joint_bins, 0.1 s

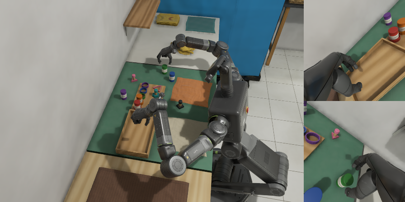R joints 109 66 -76 97 78 -74 27, 587 -356 109, 0 0 -100, 100 9 0, 58, tips 15 10 125, 23 83 126, 7 83 126, -10 40 66, -21 40 59. L joints 115 69 -67 120 81 -93 50, 479 290 171, 0 -1 -100, -100 0 0, 38, tips 15 -21 124, 24 -73 125, 6 -74 125, -10 -41 66, -22 -39 59. Torso joints 134. Base. Camera 33 1166 1327, 28 -65 -71, -92 -39 -1

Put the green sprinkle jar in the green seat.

123 130 127 130 126 133 129 154 128 128 128 128 128 128 128 128 128 128 128 128 128 128 128 128 128 128 128 128 128 128 100 128 128 128 128 128 128 128 128 128 128 128 128 128 128 128 128 128 128 128
